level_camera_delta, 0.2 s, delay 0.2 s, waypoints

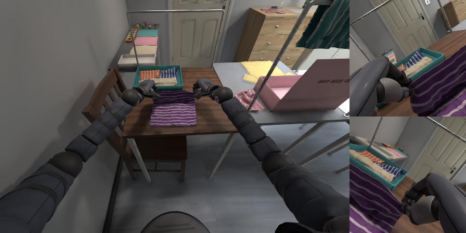R 116 473 610, -27 85 45, -19 -50 85, 0, tips 16 44 122, 20 57 124, 4 54 124, -12 53 122, -27 55 110. L -107 473 602, 23 85 47, -12 50 -86, 0, tips 14 -42 126, 21 -51 126, 4 -49 126, -13 -47 121, -27 -49 110. Base. Head -4 48. Camera 1347, 0 74 67, 100 0 0

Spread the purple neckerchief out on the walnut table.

R496496455499500499500t501505498i500495498m500500500l500500500 L496497457499501500500t503481493i499512495m501506497r500500500l500499500 B500500500
